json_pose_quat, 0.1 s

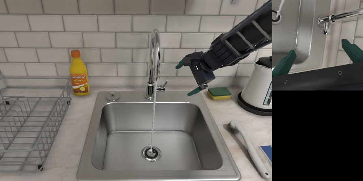R 780 247 172, 51 37 -78, 71 33 62, 110. Camera 57 452 584, 84 -1 -54, -1 -100 1
{"arm": {"position": [0.780, 0.247, 0.172], "rotation": [0.130, 0.490, 0.806, 0.306], "gripper": 0.110}}

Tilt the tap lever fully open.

{"arm": {"position": [0.735, 0.212, 0.191], "rotation": [0.127, 0.492, 0.809, 0.297]}}
